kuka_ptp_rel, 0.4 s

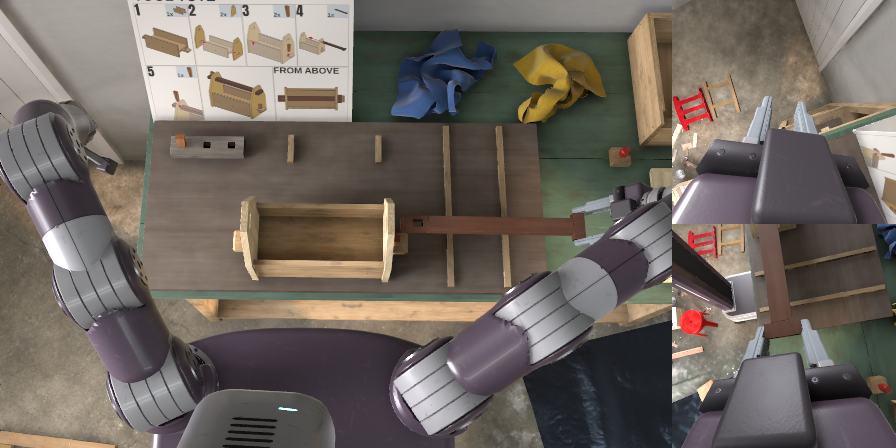R joints 56 61 13 61 -158 -81 24, 354 -475 988, 1 64 -77, 100 -1 0, 47. L joints 25 51 1 100 104 -24 -78, 481 480 992, 14 50 -85, 85 -50 -16, 34. Torso joints 814. Base. Camera -7 -58 2192, 29 1 -96, 1 -100 -1

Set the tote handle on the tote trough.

R: PTP_REL {A1 -0.51, A2 -1.52, A3 1.07, A4 1.94, A5 0.40, A6 1.51, A7 -0.23}
R: GRIP(37.3)
